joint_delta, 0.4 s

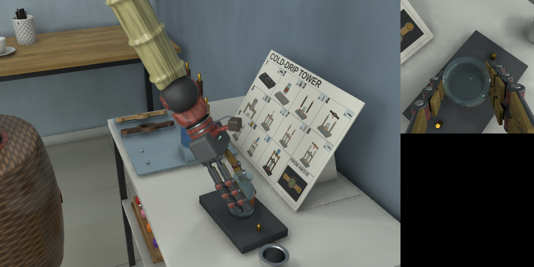R joints 20 6 68 82 -106 18 -46, 558 -282 72, 34 -45 -83, -79 -61 1, 55. Torso joints 247. Base. Camera 83 -908 664, 44 76 -48, 86 -51 -2

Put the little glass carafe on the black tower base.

R500509516480488501513516 B500500500
